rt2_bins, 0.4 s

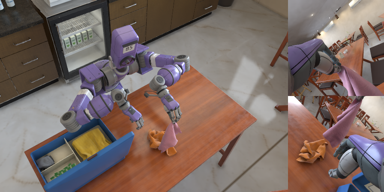R 453 -121 192, 8 3 -100, 95 31 8, 40, tips 15 19 124, 21 74 126, 4 74 126, -13 75 121. L 642 -15 347, 56 -5 -82, -82 8 -57, 0, tips 16 -39 125, 21 -52 126, 4 -49 126, -13 -47 122. Base. Camera 1146 -650 1486, -49 41 -77, 61 79 3

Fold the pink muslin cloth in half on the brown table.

0 128 128 128 128 128 128 148 128 128 128 128 128 128 128 128 128 128 128 128 96 153 153 126 115 129 255 128 128 128 128 128 128 128 128 128 128 128 128 128 128 128
